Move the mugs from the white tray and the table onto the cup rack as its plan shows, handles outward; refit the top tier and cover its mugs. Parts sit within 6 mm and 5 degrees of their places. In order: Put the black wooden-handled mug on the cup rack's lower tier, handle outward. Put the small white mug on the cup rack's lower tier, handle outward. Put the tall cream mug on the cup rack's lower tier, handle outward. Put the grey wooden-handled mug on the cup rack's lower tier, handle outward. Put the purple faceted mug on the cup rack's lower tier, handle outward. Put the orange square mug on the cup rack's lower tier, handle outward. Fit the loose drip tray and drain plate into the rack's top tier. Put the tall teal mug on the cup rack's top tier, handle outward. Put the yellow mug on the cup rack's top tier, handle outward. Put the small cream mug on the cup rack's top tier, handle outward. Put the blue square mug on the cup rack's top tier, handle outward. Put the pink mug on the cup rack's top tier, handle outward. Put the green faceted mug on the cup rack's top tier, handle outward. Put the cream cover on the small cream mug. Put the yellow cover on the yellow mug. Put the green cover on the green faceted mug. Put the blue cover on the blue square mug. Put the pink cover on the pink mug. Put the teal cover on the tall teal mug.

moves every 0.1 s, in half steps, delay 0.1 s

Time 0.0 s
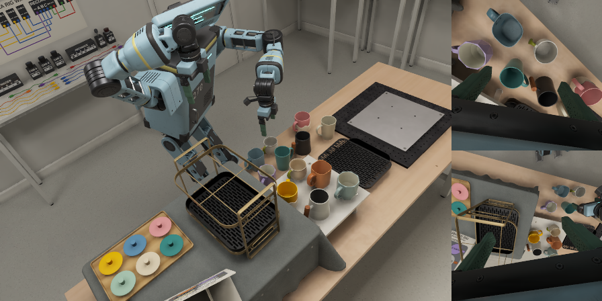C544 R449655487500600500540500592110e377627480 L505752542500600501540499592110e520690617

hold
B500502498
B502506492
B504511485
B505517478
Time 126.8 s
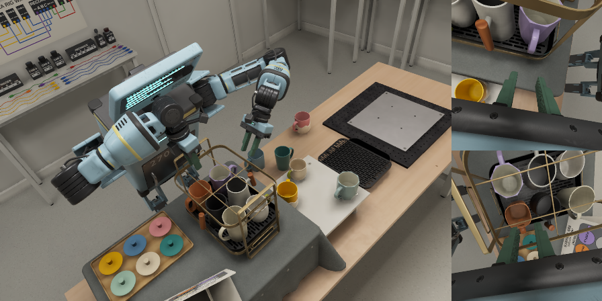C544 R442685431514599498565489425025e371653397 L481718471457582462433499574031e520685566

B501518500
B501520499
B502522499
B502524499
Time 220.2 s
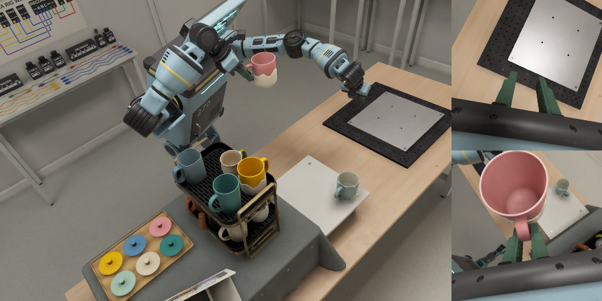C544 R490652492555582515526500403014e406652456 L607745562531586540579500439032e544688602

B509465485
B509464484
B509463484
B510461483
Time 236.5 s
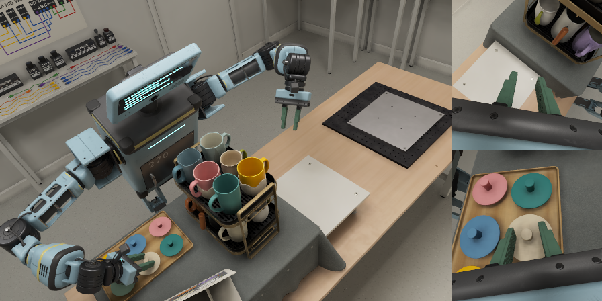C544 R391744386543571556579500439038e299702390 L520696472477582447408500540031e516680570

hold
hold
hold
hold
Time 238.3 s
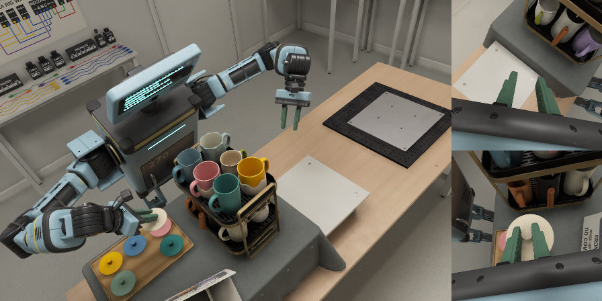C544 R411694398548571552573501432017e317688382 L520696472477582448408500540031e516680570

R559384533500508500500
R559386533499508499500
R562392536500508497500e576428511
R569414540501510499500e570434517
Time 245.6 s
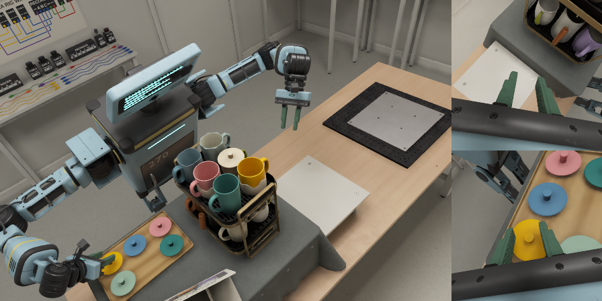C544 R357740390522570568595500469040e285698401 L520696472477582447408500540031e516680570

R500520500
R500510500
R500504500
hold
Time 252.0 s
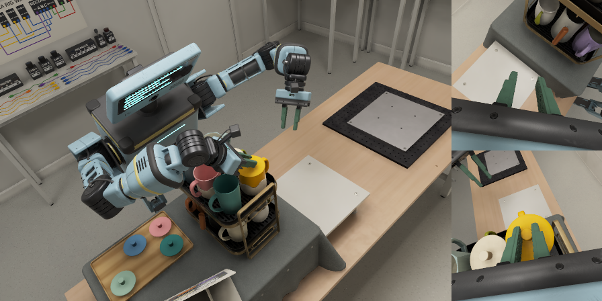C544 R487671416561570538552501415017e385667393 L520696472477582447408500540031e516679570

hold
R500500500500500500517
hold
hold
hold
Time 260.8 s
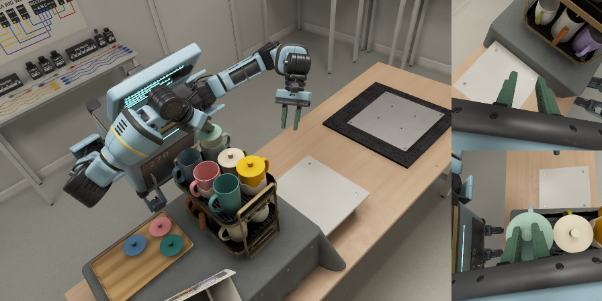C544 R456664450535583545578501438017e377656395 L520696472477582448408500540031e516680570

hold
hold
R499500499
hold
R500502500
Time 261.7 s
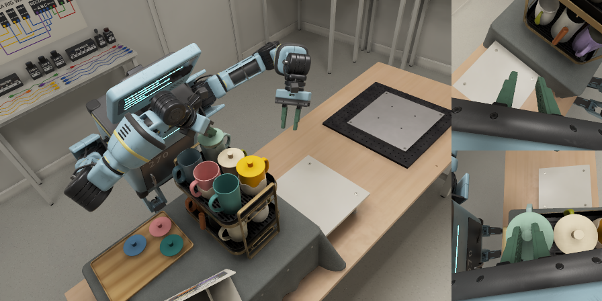C544 R457669450535582545578501438017e377658394 L520696472477582447408500540031e516680570

R499518501500502500500
R500512500
hold
hold
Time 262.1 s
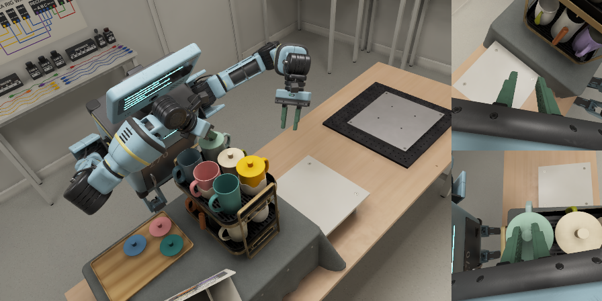C544 R456672450535582544578501437017e376660393 L520696472477582447408500540031e516680570

hold
R500500500500500500517
hold
hold
hold
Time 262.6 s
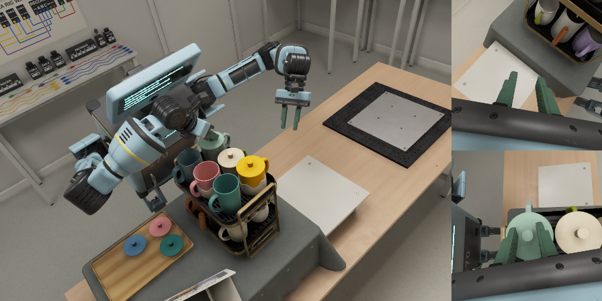C544 R456672450535582544578501437034e376660393 L520696472477582447408500540031e516680570

R500498500
R499492499
R497478497
R494464495
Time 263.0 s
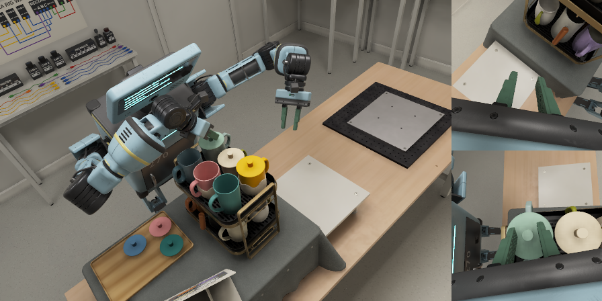C544 R456671450535582544578501437034e376660393 L520696472477582447408500540031e516680570

R482458487
R467458476
R446468465
R424488456e432506471
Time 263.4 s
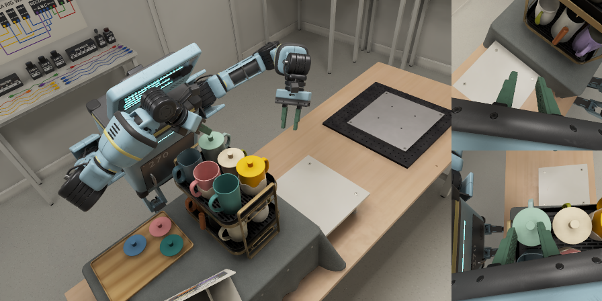C544 R451662446535582544578500437034e374657393 L520696472477582447408500540031e516680570

R409506449500498500503e414518464
R399516445
R396528445
R399536445
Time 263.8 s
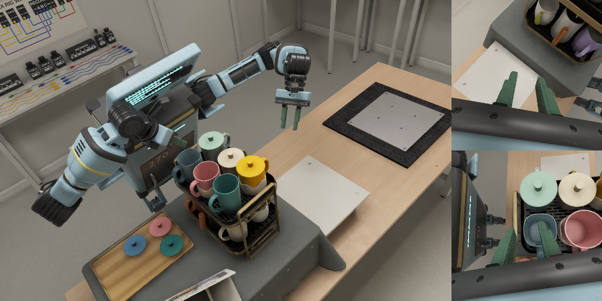C544 R431664435536582544578500438037e356661386 L520696472477582447408500540031e516680570

R406548449501498501500
R415564454e399556487
R422580458
R431592463
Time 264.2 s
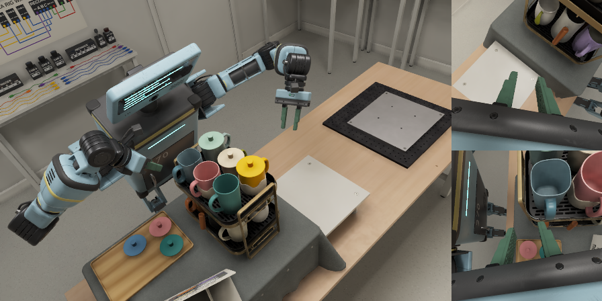C544 R411676424536582545578500438037e334673381 L520696472477582447408500540031e516680570

R436598467
R436602467
R437602465500498500503
R437600465
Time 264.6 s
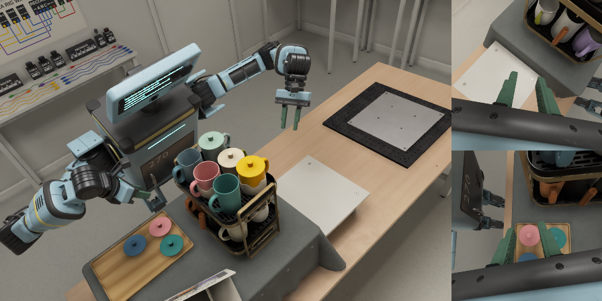C544 R397698417535582545578500438037e313687383 L520696472477582447408500540031e516680570

R436602467
R436602467
R442594469
R449582473
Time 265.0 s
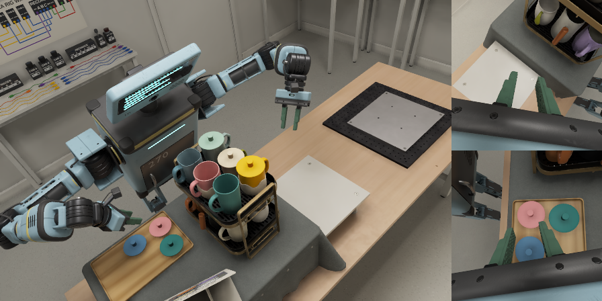C544 R383720409536582545579500438040e293695394 L520696472477582447408500540031e516680570

R459564480500500500500
R474542487
R488522492
R496508496
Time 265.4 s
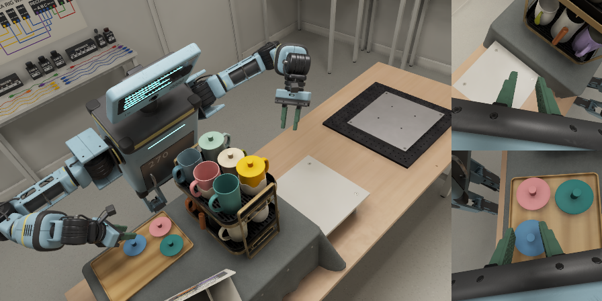C544 R376732406536582545579500438040e284696403 L520696472477582447408500540031e516680570

hold
hold
hold
R500510500
R500520500
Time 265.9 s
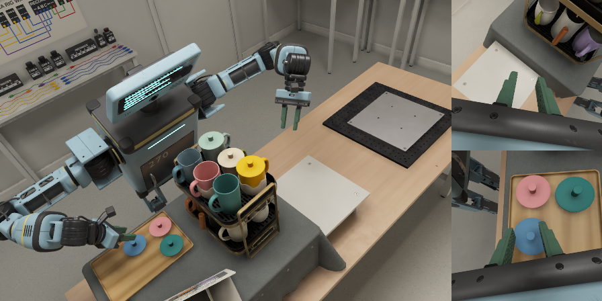C544 R376732405536582545579500438040e283696403 L520696472477582447408500540031e516680570

R501534501
R501542501
R500542500
R500534500501500501500
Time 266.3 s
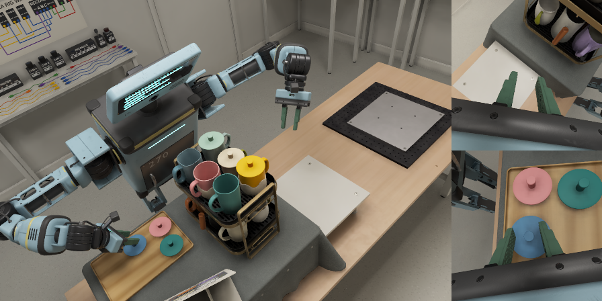C544 R376740405535582545579500438040e283696403 L520696472477582447408500540031e516680570

R500524500
R500514500
R500508500
hold
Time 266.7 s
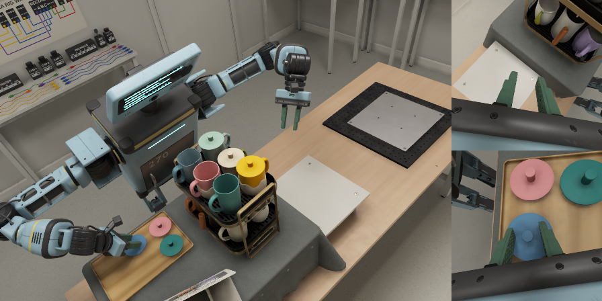C544 R376745405535582546579501438040e283697403 L520696472477582447408500540031e516680570

hold
R500500500500500500460
hold
hold
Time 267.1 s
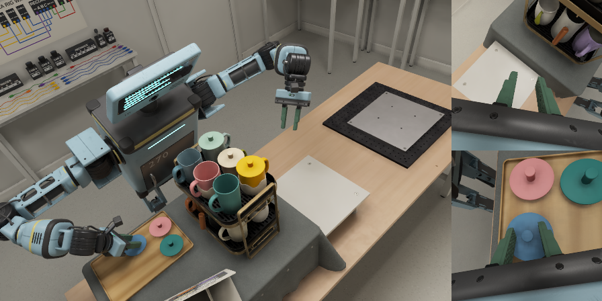C544 R376745405535582546579501438030e283697403 L520696472477582447408500540031e516680570

hold
hold
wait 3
R500492500
R500482500
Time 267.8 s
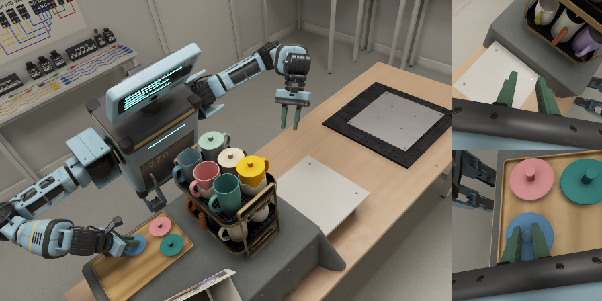C544 R376745405535582546579501438017e283697403 L520696472477582447408500540031e516680570

R503462503
R506442508
R511418518
R517400529
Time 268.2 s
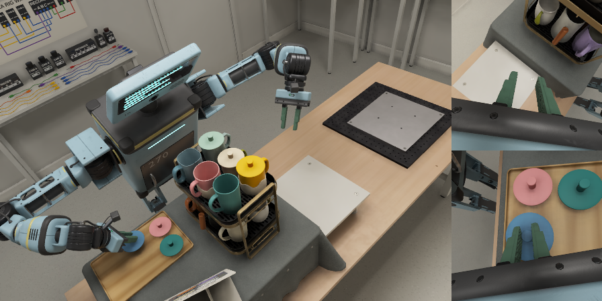C544 R376737406535582545579500438017e284696403 L520696472477582447408500540031e516680570

R524392543
R527388551
R530388554e551478457 Le499500499
R531386555e562466451
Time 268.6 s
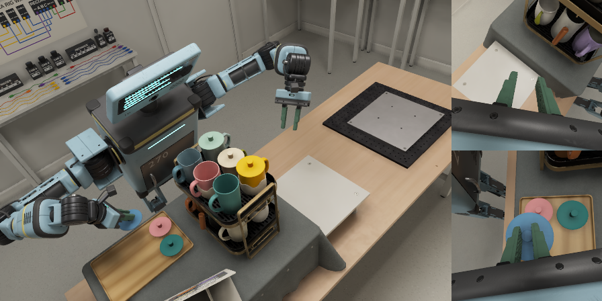C544 R381714415535582545579500438017e290695397 L520696472477582447408500540031e516680570

R533386553e571458453
R531390555501500499500e580452459 Le499500501
R536390553e585438468
R538396550
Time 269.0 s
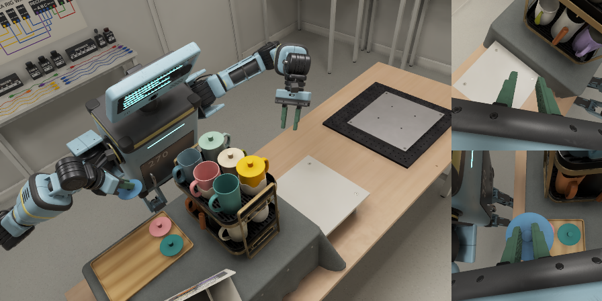C544 R387690426535582545579500438017e305686387 L520696472477582447408500540031e516679571

R556408542
R575428527
R598448513
R613464502500502500500
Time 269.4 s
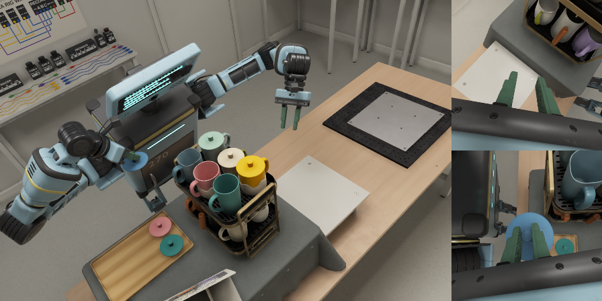C544 R399670435535582546579500439017e326672383 L519696472477582447408500540031e516679570

R620472497e602460508
R623478494e599464516
R610490494
R592502496
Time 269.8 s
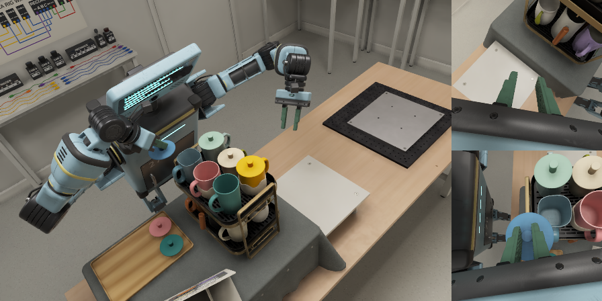C544 R424662435534582546579501439017e349663384 L520697472477582448408500540031e516680570

R563516495
R537526495
R515526495
R504518498
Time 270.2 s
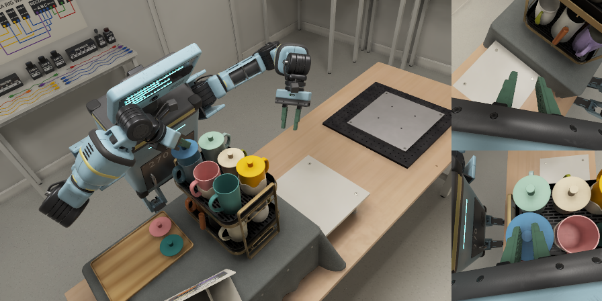C544 R439665435535582546579501438017e360663386 L520696472477582448408500540031e516680570

R499510499
hold
hold
hold
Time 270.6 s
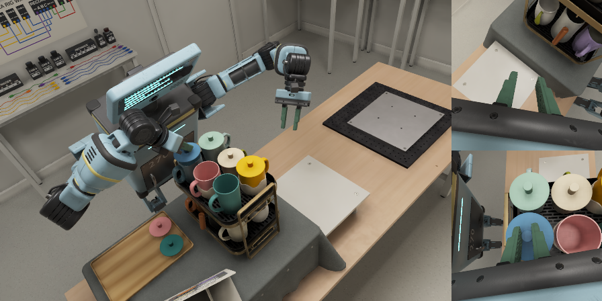C544 R439667435535582546579501438017e360664385 L520696472477582447408500540031e516680570

R500506500
R500512500497500500500
R500518500
R500520500
R500518500
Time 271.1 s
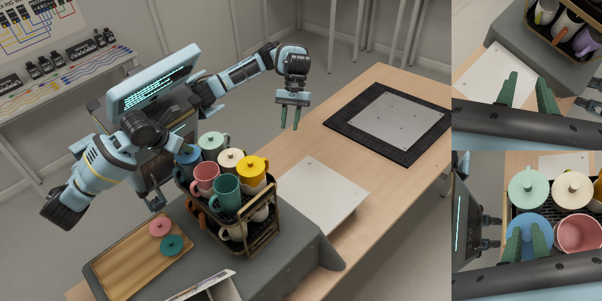C544 R439670435535582545579500438017e360666384 L520696472477582447408500540031e516680570

R500512500
hold
hold
hold
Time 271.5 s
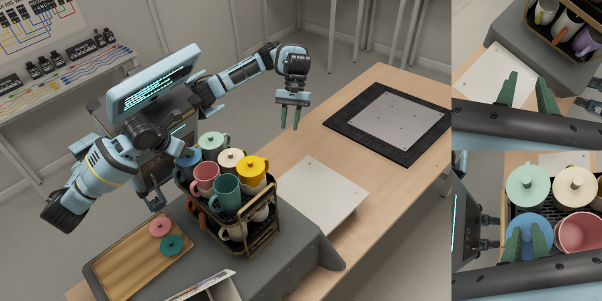C544 R439673435535582545579500438017e359667384 L520696472477582447408500540031e516680570

R500500500500500500517
hold
hold
hold
R500496500
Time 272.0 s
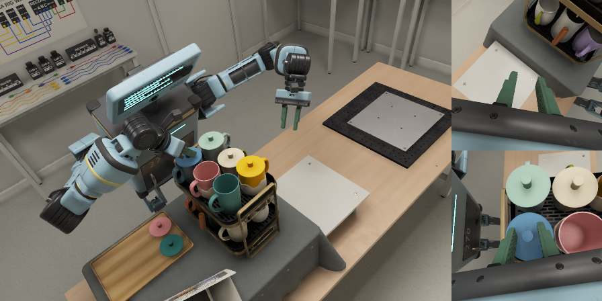C544 R439673435535582545579500438034e359667384 L520696472477582447408500540031e516680570

R499490499
R496478496
R493464493
R484460485
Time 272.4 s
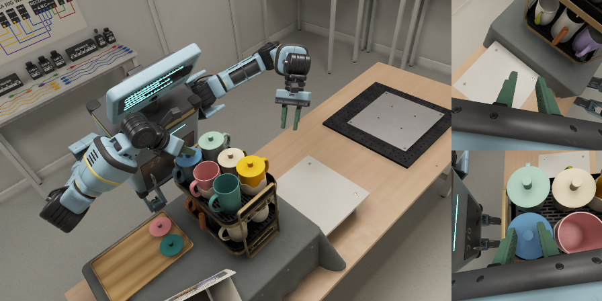C544 R439670434535582545579500438034e359666384 L520696472477582447408500540031e516680570

R467468476501500499500e469490499
R447488466504500498500
R424514456504500498500
R412540448505500497503
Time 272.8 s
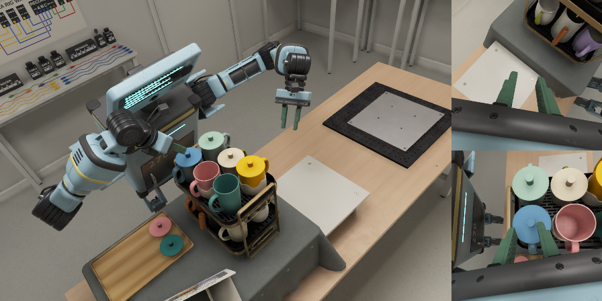C544 R432664429536581546579500438034e353664384 L520696472477582447408500540031e516679570

R406554446505500497500
R405560447505500497500
R408564453505498497500e386560505
R421574465505498497500e391554518
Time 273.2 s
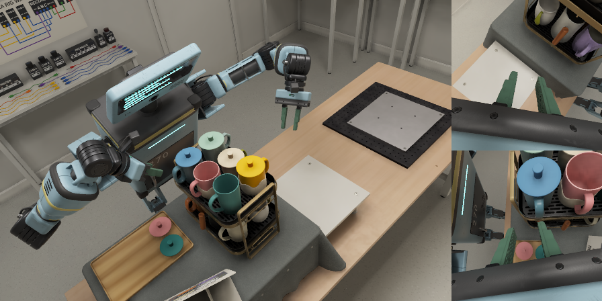C544 R410676417539578549578500438037e325681381 L520696472477582447408500540031e516680570

R439588481505498497500
R462600498504500496500
R478610513503500497500
R489618522504498498503
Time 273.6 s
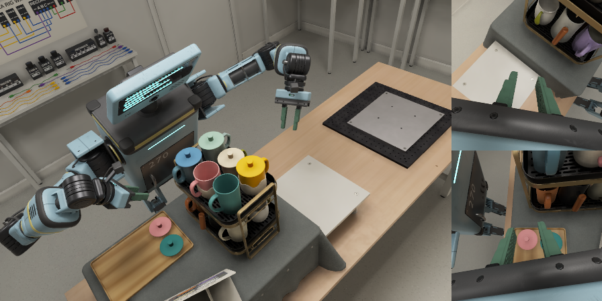C544 R399693413541575552579499438037e309690384 L520696472477582447408500540031e516680570

R494624527505498497500
R494616527505500497500
R494600524504500496500
R495578517503500497500
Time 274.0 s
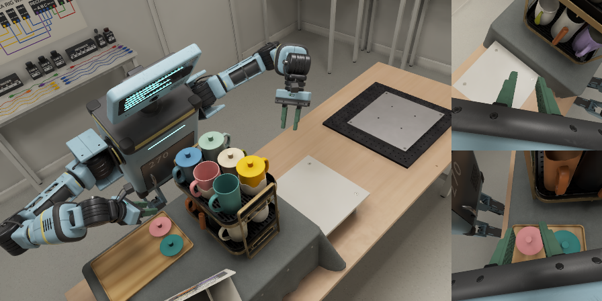C544 R397719419542572555579500439040e299698390 L520696472477582447408500540031e516680570

R498552511
R499528507
R499510501500500500500
hold
